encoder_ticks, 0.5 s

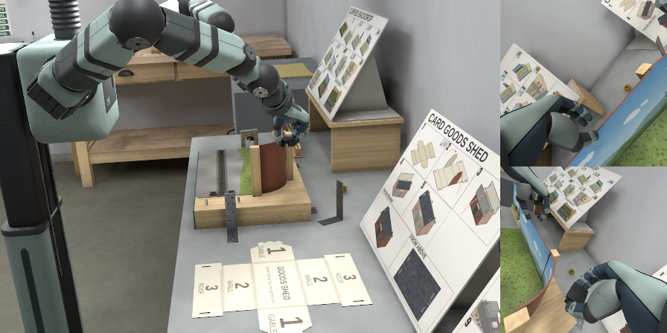R joints 131 39 36 103 17 -14 -39, 546 -145 189, -13 29 -95, 91 42 0, 26, tips 13 17 104, 20 56 105, 5 56 105, -9 37 47. L joints 114 27 73 107 69 24 -12, 552 94 190, 10 -1 -99, -99 1 -10, 16, tips 13 -25 104, 20 -53 105, 5 -54 105, -8 -33 55. Torso joints 781. Base. Camera 405 -1374 590, 4 94 -35, 100 -6 -5
3543,2492,2454,3215,2242,1894,1605,26,13,17,104,20,56,105,5,56,105,-9,37,47,3345,2355,2877,3267,2831,2317,1908,16,13,-25,104,20,-53,105,5,-54,105,-8,-33,55,781,0,0,2048

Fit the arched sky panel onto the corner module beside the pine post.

3543,2491,2454,3214,2242,1895,1606,11,14,26,102,19,51,104,5,52,104,-9,37,47,3419,2437,2844,3270,2822,2245,1818,20,13,-23,104,20,-55,105,5,-56,105,-8,-33,55,782,0,0,2048
